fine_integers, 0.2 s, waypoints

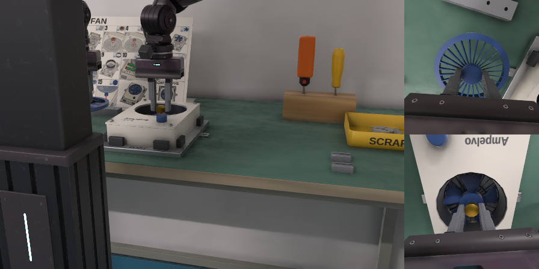R 324 -42 69, 0 0 -100, -7 100 0, 25. L 324 177 77, 0 0 -100, 18 -98 0, 37. Base. Camera -676 -403 337, 92 24 -31, 25 -97 0
32437,-4210,6889,1137,-31392,-15,2514,32366,17731,7739,31278,2843,6,3702,0,0,0

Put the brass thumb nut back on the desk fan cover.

32326,-4214,6755,1141,-31378,-3,3714,32368,17719,7758,31276,2844,14,2749,2,1,-1
